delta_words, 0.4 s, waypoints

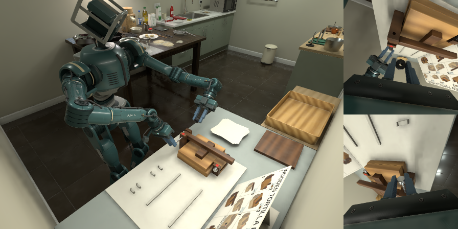R 8 718 733, 53 85 -1, -68 42 60, 21. L 138 631 823, -46 62 -64, 81 -1 -59, 26. Base. Camera 824, 0 59 81, 100 -1 0

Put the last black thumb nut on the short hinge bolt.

R left 1 tipaway 0 close 4 L right 0 close 26 B500500500
